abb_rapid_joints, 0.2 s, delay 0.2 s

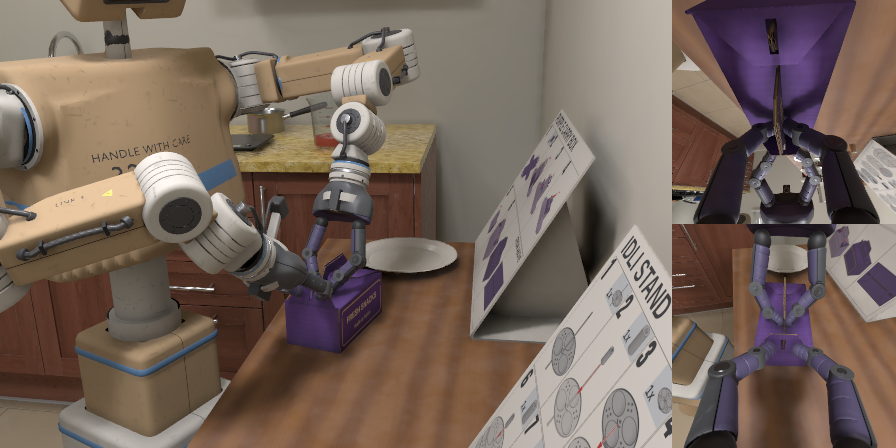R joints 71 32 -63 93 -66 18 141, 400 -42 951, -10 79 -60, 99 13 0, 17, tips 0 -17 146, 0 16 146. L joints 103 21 -100 104 -51 7 4, 394 18 940, 7 -50 -87, 99 13 0, 0, tips 0 5 145, 0 -8 145. Torso joints 466. Base. Camera 944 -751 1323, -54 78 -30, 83 56 -4
T_ROB_R: MoveAbsJ [71.0,32.3,-62.7,92.7,-65.8,17.7,141.5], vmax, fine, tool0;
T_ROB_R: g_MoveTo 16.8;
T_ROB_R: Set_thumb [0.0,-17.2,145.7];
T_ROB_R: Set_index [0.0,16.2,146.3];
T_ROB_L: MoveAbsJ [102.9,21.2,-99.9,104.1,-51.5,7.2,4.3], vmax, fine, tool0;
T_ROB_L: g_MoveTo 0.0;
T_ROB_L: Set_thumb [0.0,4.9,144.7];
T_ROB_L: Set_index [0.0,-8.2,145.5];
Set_torso [465.9];
Set_base [0.0,0.0,0.0];

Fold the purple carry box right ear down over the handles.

T_ROB_R: MoveAbsJ [75.4,27.4,-65.1,92.5,-69.6,12.8,146.2], vmax, fine, tool0;
T_ROB_R: g_MoveTo 18.0;
T_ROB_R: Set_thumb [0.0,-17.7,146.2];
T_ROB_R: Set_index [0.0,16.6,146.1];
T_ROB_L: MoveAbsJ [102.6,21.1,-100.1,104.0,-51.4,7.1,4.2], vmax, fine, tool0;
T_ROB_L: Set_thumb [0.0,-13.1,135.7];
T_ROB_L: Set_index [0.0,20.8,128.5];
Set_base [0.1,0.0,0.0];
